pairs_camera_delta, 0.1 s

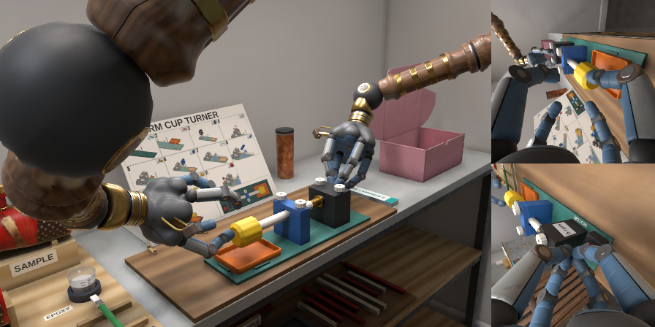R 237 52 1132, -38 85 -36, 88 46 15, 6, tips 0 -13 181, 11 1 177, 0 12 177, -11 -3 180. L -49 101 875, 74 13 66, 27 84 -47, 67, tips 0 43 178, 43 0 178, -1 -43 178, -43 1 178. Base. Camera 515, -5 -95 -32

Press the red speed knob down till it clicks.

R: position x=+4 y=-33 z=-1 rotation rx=-0.2 ry=-0.1 rz=-0.1 grip=-6 thumb thumb_x=+0 thumb_y=+5 thumb_z=-2 index index_x=+1 index_y=+2 index_z=+0 middle middle_x=+3 middle_y=+0 middle_z=+0 ring ring_x=+3 ring_y=-1 ring_z=-1 | L: position x=+0 y=+0 z=-1 grip=+1 thumb thumb_x=+0 thumb_y=+0 thumb_z=+0 index index_x=+0 index_y=+0 index_z=+0 middle middle_x=+0 middle_y=+0 middle_z=+0 ring ring_x=+0 ring_y=+0 ring_z=+0 | base forward=+0 left=+0 turn_left=+0.0
